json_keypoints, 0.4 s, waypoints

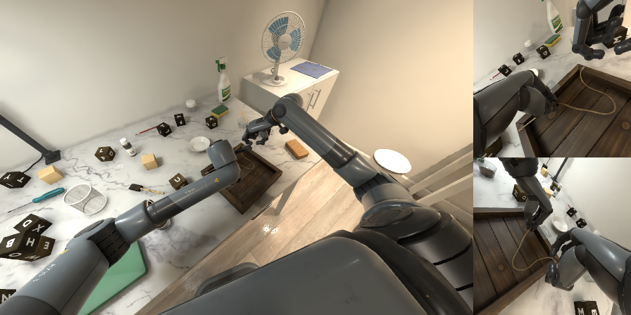R 558 -268 106, -1 0 -100, 59 81 -1, 3, tips 17 33 108, 25 60 109, 6 43 75, -13 41 67. L 541 -136 58, 2 -20 -98, -100 -9 0, 0, tips 15 -45 123, 24 -50 125, 6 -48 125, -13 -48 121. Base. Head -20 50. Camera 123 -27 592, 61 -22 -76, -34 -94 0
{"right": {"points": [559.0, -267.6, 226.2, 551.1, -277.0, 106.3, 564.5, -258.5, 106.1], "thumb": [17.4, 32.5, 107.5], "index": [25.2, 60.3, 108.7], "middle": [5.6, 43.4, 74.5], "ring": [-13.1, 40.6, 66.8]}, "left": {"points": [538.4, -111.9, 175.7, 530.8, -136.5, 58.0, 550.7, -134.7, 58.1], "thumb": [15.4, -44.5, 123.2], "index": [23.7, -50.3, 124.9], "middle": [5.6, -48.4, 125.2], "ring": [-12.6, -47.7, 121.4]}, "base": [0.0, 0.0, 0.000], "head": [-0.351, 0.866]}

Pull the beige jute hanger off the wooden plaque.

{"right": {"points": [557.8, -263.6, 238.6, 549.9, -273.0, 118.7, 563.4, -254.0, 118.6], "thumb": [17.5, 32.6, 107.6], "index": [25.4, 60.8, 109.1], "middle": [5.6, 43.5, 74.7], "ring": [-13.3, 40.6, 66.2]}, "left": {"points": [542.2, -92.2, 195.4, 531.0, -107.1, 76.4, 550.7, -111.4, 76.8], "thumb": [22.3, -81.1, 102.1], "index": [21.8, -26.5, 112.8], "middle": [5.6, -35.4, 117.4], "ring": [-12.1, -47.5, 121.3]}}
